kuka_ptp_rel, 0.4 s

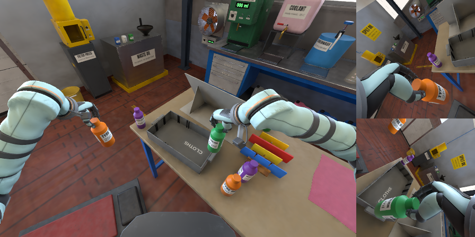R joints 51 59 -40 136 84 -103 63, 396 -149 1129, 17 -20 -97, 76 66 0, 22, tips 12 22 104, 18 58 105, 3 56 105. L joints 25 52 -1 129 92 -130 88, 419 311 1133, 0 0 -100, -100 -9 0, 22, tips 13 -22 104, 17 -58 105, 4 -57 104. Torso joints 371. Base. Head 0 45. Camera 84 3 1503, 69 0 -72, 0 -100 0

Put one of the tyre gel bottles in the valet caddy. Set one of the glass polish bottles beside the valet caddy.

R: PTP_REL {A1 -10.63, A2 7.24, A3 6.02, A4 2.51, A5 -2.69, A6 10.07, A7 -11.60}
R: GRIP(7.2)
R: SET_thumb({thumb_x 0.5, thumb_y -0.7, thumb_z 0.1})
R: SET_index({index_x -0.4, index_y -1.1, index_z -0.1})
L: PTP_REL {A1 -0.34, A2 0.13, A3 0.35, A4 0.28, A5 0.12, A6 0.08, A7 -0.06}
L: GRIP(7.2)
L: SET_thumb({thumb_x -0.1, thumb_y -0.7, thumb_z -1.0})
L: SET_middle({middle_x -0.2, middle_y -0.9, middle_z 0.3})
SET_base({forward 0.3, left -0.2, turn_left 0.00})
